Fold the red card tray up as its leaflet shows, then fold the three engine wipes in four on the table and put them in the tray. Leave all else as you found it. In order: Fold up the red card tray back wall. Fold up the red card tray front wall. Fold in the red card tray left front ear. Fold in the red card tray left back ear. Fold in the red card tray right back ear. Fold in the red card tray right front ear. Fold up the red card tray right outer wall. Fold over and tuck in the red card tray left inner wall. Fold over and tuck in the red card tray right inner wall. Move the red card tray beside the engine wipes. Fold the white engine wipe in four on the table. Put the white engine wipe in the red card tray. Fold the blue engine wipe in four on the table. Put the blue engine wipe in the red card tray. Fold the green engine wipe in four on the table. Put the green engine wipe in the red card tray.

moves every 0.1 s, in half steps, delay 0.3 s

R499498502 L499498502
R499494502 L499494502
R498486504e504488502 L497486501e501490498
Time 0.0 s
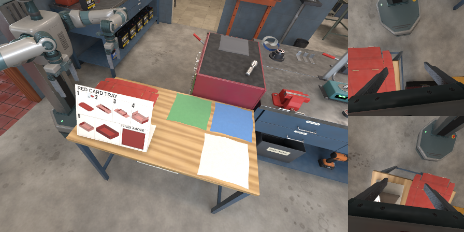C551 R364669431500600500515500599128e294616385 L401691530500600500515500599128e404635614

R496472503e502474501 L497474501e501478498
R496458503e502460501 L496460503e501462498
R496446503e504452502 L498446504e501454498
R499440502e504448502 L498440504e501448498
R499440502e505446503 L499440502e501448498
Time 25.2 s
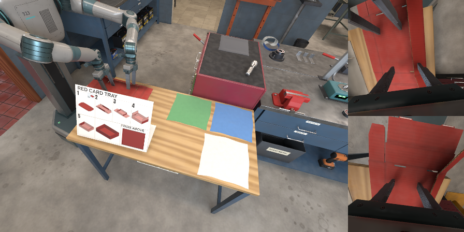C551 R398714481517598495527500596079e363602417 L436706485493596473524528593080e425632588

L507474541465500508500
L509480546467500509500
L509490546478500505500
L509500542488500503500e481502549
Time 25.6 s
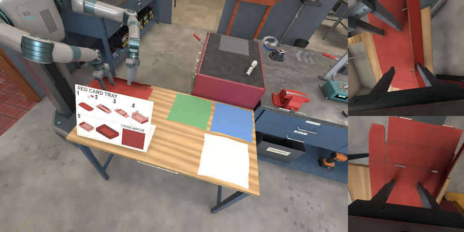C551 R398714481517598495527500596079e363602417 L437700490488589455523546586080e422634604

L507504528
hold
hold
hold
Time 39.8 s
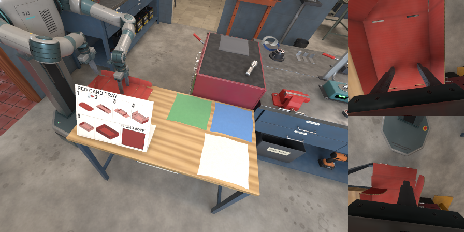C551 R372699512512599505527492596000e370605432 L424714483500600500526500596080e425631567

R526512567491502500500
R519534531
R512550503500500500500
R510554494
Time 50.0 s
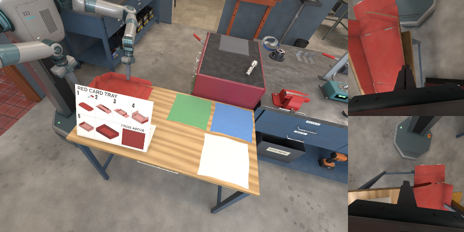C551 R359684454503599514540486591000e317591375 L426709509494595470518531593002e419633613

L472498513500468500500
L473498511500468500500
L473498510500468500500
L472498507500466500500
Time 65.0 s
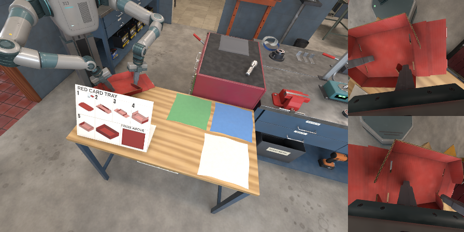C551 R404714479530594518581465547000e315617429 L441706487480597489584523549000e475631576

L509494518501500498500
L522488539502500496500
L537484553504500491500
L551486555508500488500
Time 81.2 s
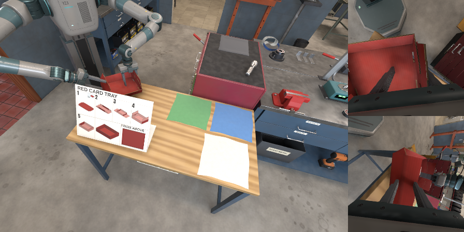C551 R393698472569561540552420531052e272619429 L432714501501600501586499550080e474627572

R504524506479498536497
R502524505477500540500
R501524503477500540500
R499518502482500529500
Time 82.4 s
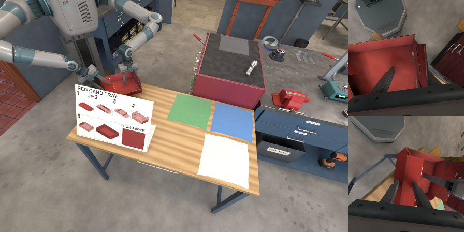C551 R395702474545585526574448543049e295605426 L432714501501600501586499550080e474627572

R488514497495500511500
R485516495
R486514496496500509500
hold
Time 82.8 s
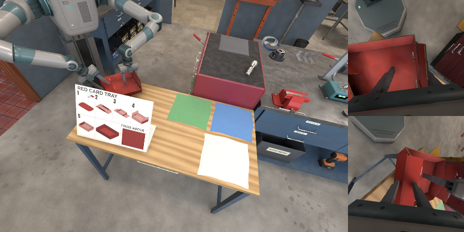C551 R394702473544586526574449544048e296605426 L432714501501600501586499550080e474627572

hold
hold
R496502500500500500500
R496492500503500493500
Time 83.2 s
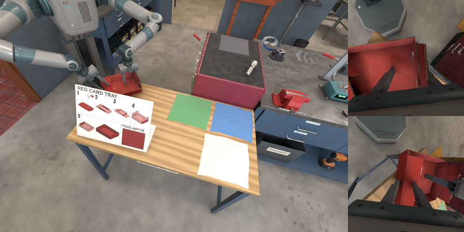C551 R394703473543587525575451544048e296604426 L432714501501600501586499550080e474627572

R496484500510500483500
R494476499516500475500e436514501 Le495506491
R488478497520500467500e423520504
R483480494521500464500e408534508
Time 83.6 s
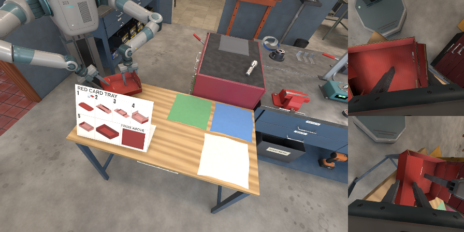C551 R393702473546584527573446543046e292605426 L432714501501600501586499550080e474627572

R480486491521500464500e400562515
R478492485519502465500e397580522
R482496487514502476500e426568521
hold
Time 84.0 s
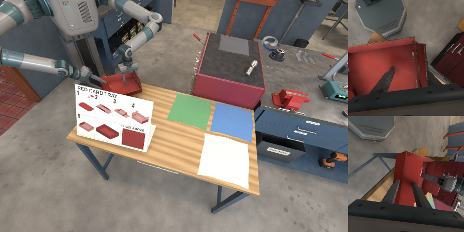C551 R391698472562570537560428535046e277611427 L432714501501600501586499550080e474627572

hold
hold
hold
hold
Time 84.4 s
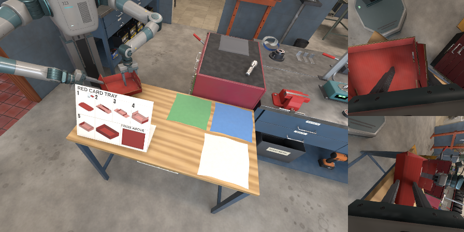C551 R388698470569560541552420530046e268619430 L432714501501600501586499550080e474627572

hold
hold
R499500502
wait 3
R502494505501500498505
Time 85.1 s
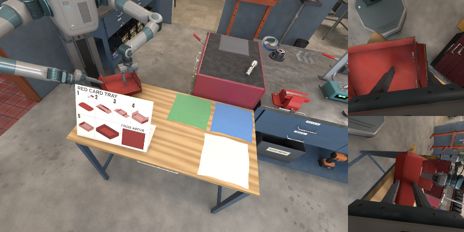C551 R388698470569560540552420530047e267619430 L432714501501600501586499550080e474627572

R506488507502502496507
R511490510
R515498511497500501505
R516510512494500508500
R515518511491500514500e558468485
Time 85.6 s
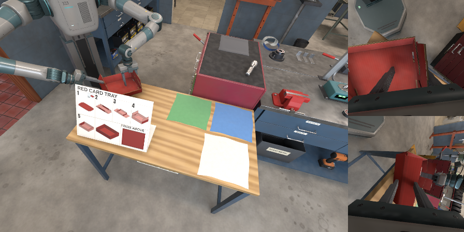C551 R389697471570559541551419529053e267619430 L432714501501600501586499550080e474627572

R513520510489500519500e560468486
R511522510486500524500e561476489
R509520509485500528500
R508520506484500530500
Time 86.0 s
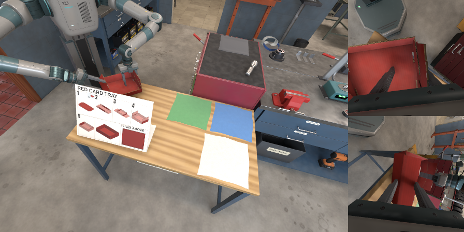C551 R391699472567563538555422532059e275614428 L432714501501600501586499550080e474627572

R506520505484500530500
R505518504482500529497
R503514504488500521497
R501508503492500512500
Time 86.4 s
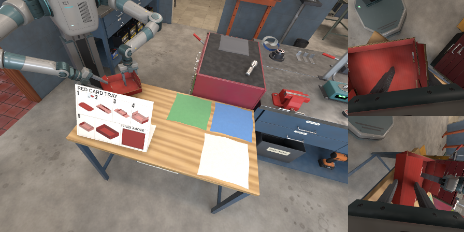C551 R393702473557576533566435538059e285611427 L432714501501600501586499550080e474627572

R499506502
hold
hold
hold
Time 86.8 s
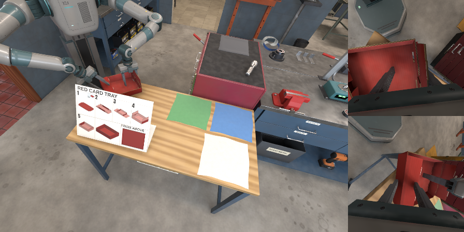C551 R393703473549583527572444541056e290609426 L432714501501600501586499550080e474627572

hold
R499504502497500505493
R499504502496500509500
R497508501489500519495
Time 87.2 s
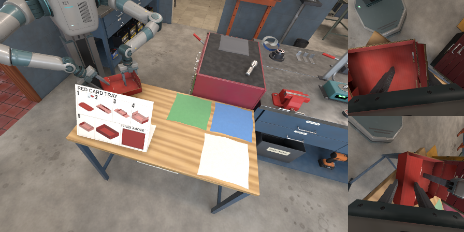C551 R393703473549583527572444542056e290609426 L432714501501600501586499550080e474627572

R494514499485500528500
R494516499482500534494
R494516499481500535500e595466509
R496514500485500526500
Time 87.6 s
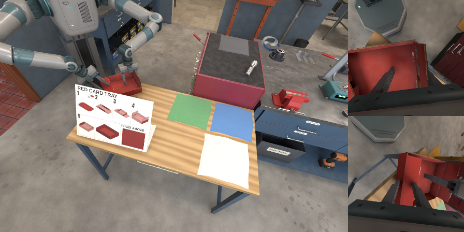C551 R393704473542588523576452544045e296607426 L432714501501600501586499550080e474627572

hold
hold
R497504501
hold
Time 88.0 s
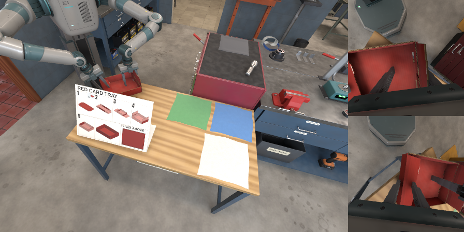C551 R393705473528595515582468547040e307602427 L433714501501600501586499550080e474627572

hold
R497506501493500510495
R497510501488500521490
R496514500485500528500
R497516501485500526494
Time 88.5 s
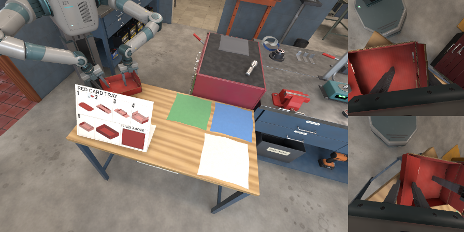C551 R393706473526595515583470548036e309602428 L432714501501600500586499550080e474627572

R496518500487500523500
R496518500490500517493
R494518499493498514500
R496516500494500513500
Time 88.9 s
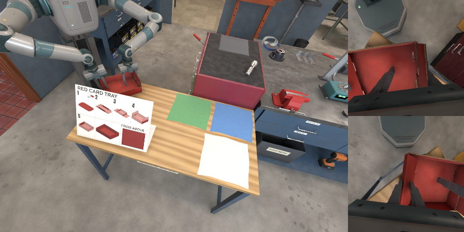C551 R392707472511599506586487549026e321598430 L432714501501600501586499550080e474627572

hold
hold
hold
R496506503
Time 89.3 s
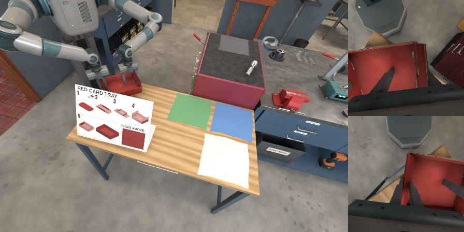C551 R391708472504600502587496550021e327598432 L432714501501600500586499550080e474627572

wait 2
R495502502498498504494
R493500501
R491500500497500505492
R489500499
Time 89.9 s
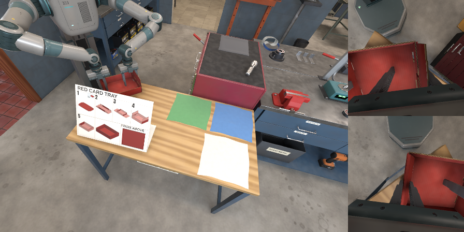C551 R391709472503600501587496549021e327598432 L432714501501600500586499550080e474627572

hold
hold
hold
R492500498
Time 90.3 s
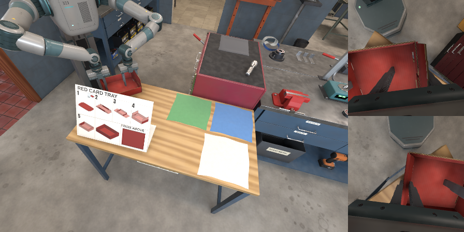C551 R391709472503600500587497550019e327598432 L432714501501600500586499550080e474627572

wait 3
R498500504497500507511
R506502507496500509512
R507510508495500511500
R504518506495500511500e544506519
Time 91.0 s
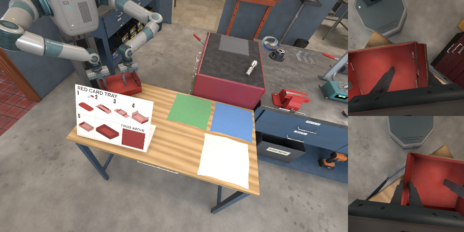C551 R391709471502600500587498550027e328598432 L432714501501600500586499550080e474627572

R498524504496500509500
R496524503497500507500
R496518503
hold
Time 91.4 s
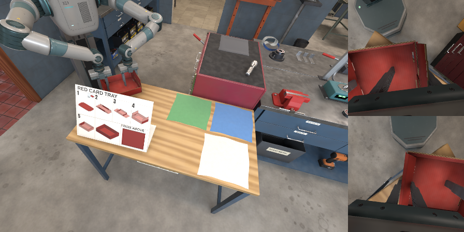C551 R392711472497600497587504549031e334598435 L432714501501600500586499550080e474627572

hold
R498504504501498503500
hold
R498502504
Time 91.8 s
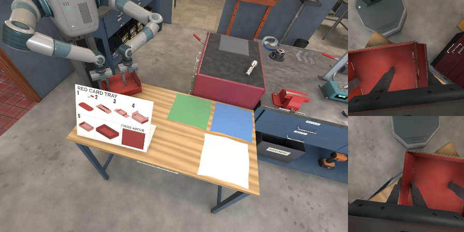C551 R392713472495600496587506549031e336599436 L432714501501600500586499550080e474627572

hold
R496502503500500500490
R493500501
R491500500503500499490
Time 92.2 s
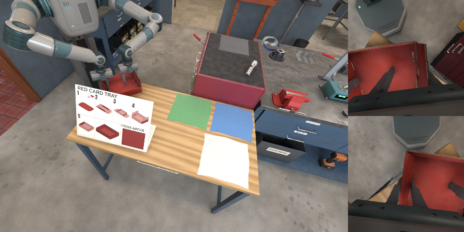C551 R392713472495600496586507550031e336599436 L432714501501600500586499550080e474627572

R489500499502500501490
R489500499503500499490
R489500499502500501490
R491500500500500500491
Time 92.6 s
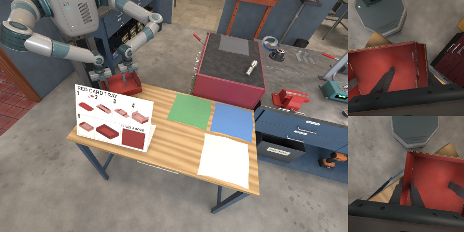C551 R391713472498600498587503550021e333599434 L433714501501600501586499550080e474627572

R493502501499500502492
R496502503498500504494
hold
hold
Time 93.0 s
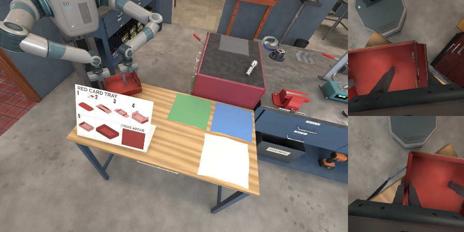C551 R390712471500600499587500550009e330599433 L433714501501600501586498550080e474627572

hold
hold
R499506502
R499510502
R499512502
R499516502
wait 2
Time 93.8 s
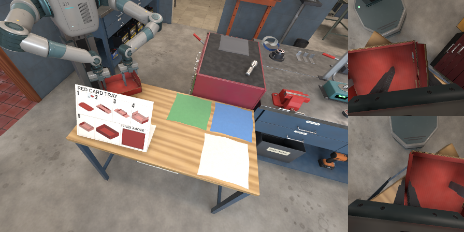C551 R390712471499600499587501550009e330599433 L433714501502600501586498550080e474627572

hold
R499510502
R499504502499500502505
R497502501497500507500
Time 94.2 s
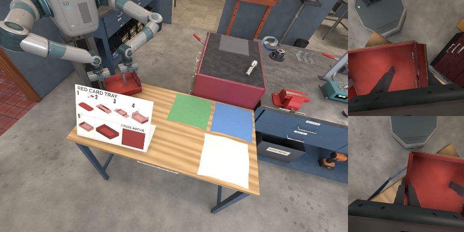C551 R390713471499600499587501550009e330599433 L433714501502600501586498550080e474627572

R497500501496500509500
R497496501496500509500
R497498501
R497502501
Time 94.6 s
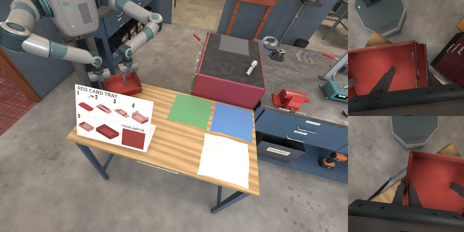C551 R390713471496600497587505550014e333600434 L433714501501600501586499550080e474627572

hold
R499504502
hold
hold
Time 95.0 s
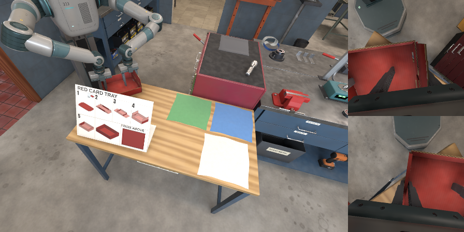C551 R390713471494600496587507550014e334599435 L433714501501600501586499550080e474627572

R500500500500500500497
R498500499500500500509
hold
hold
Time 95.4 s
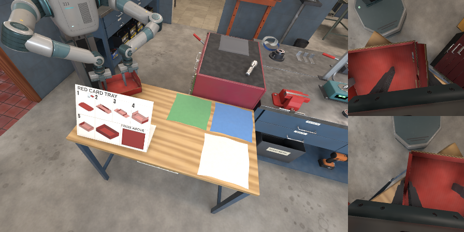C551 R390714471494600497587507549012e334600435 L433714501501600501586499550080e474627572

hold
hold
hold
R501498503501500498504
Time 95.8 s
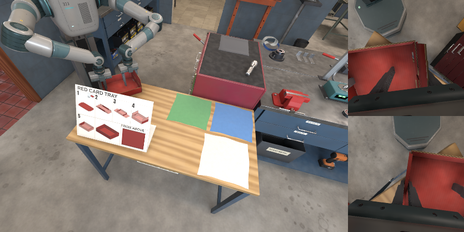C551 R390714471494600497587507550013e334600435 L433714501501600501586499550080e474627572

R503496504
R503488504502500496500
R501478503503500495500
R499480502
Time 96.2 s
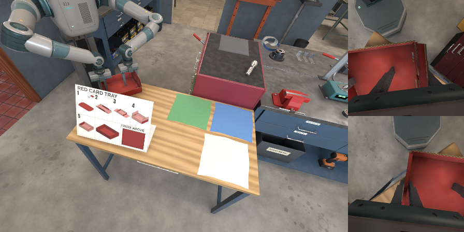C551 R390714471495600497587506550017e334600435 L433714501501600501586499550080e474627572

hold
hold
hold
R498476499501500498500
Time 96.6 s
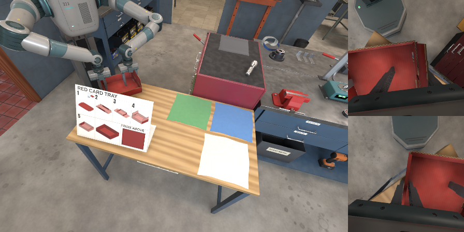C551 R390711471497600498587503550017e331598434 L433714501501600501586499550080e474627572

R499452497502498496500e484466497
R499434497503498495500
R496434498
R491454496504500497500
R486478493
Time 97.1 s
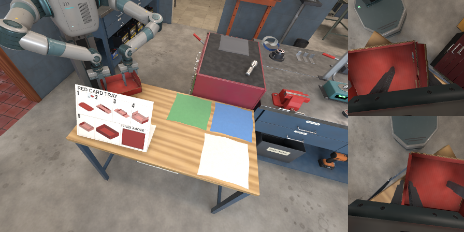C551 R390706471499600499587502550017e329594433 L433714501501600501586499550080e474627572

R487500494
R493512497
R498516499
R497516501
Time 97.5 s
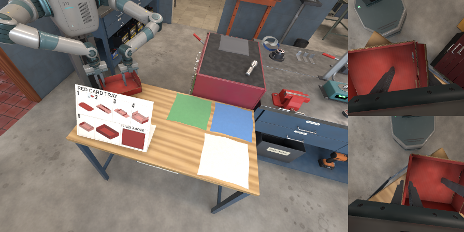C551 R389699470500600500587500550017e324590432 L433714501501600501586499550080e474627572

R499512502
R497514501500500500503
hold
hold
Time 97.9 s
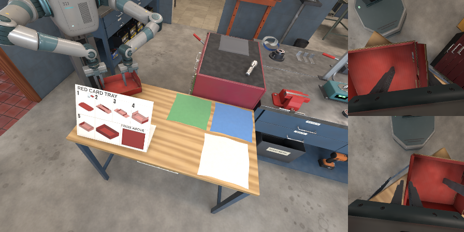C551 R388701470500600500587499550017e324592432 L433714501501600501586499550080e474627572

hold
hold
hold
L499500502501500498500
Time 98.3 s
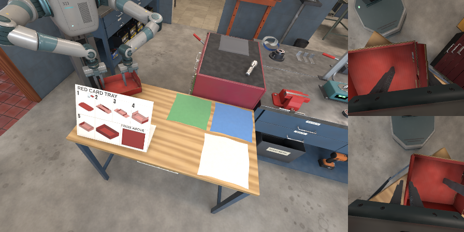C551 R388701470501600500586499550020e324592432 L433714501501600501586498550080e474627572

L499490502499500502500
L502478501494500513500
L504464500486502524500e525488556
L511458501482502534500e529496575
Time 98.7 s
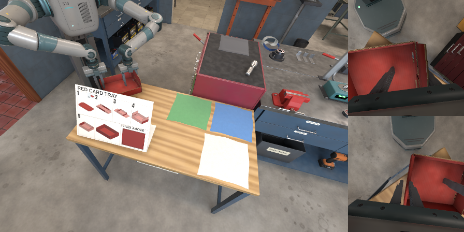C551 R388701470501600501586499550020e324592432 L433714501501600500586499550080e474627572

L513454500479502536500e528498582
L517456501479500536500
L521454503479500536500
L524454505479500536500
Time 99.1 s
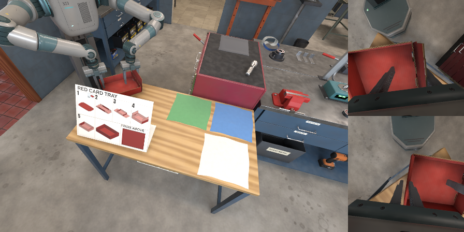C551 R388701470501600501586499550020e324592432 L434708501487599493586515549080e479626583

L527454508479500536497
L533454514479500536497
L542452515479500536496
L552452522479500536500
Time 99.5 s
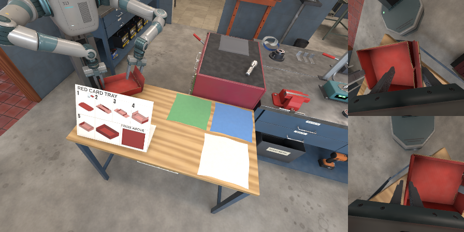C551 R388701470501600500587499550020e324592432 L437701502466592481580539545079e482628598

L561452526479498536494
L569460532482498534500
L574472535484500530494
L575492538486500524500
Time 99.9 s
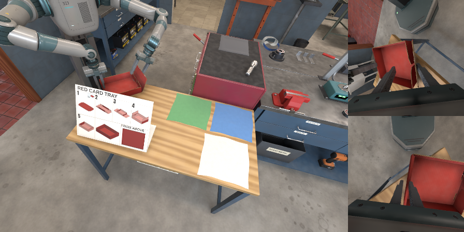C551 R388701470501600500587499550020e324592432 L445693505447579470569561539067e483631611

L575508538489500519494e494518522
L574522539491500515500
L572524536492500512494
L550520526
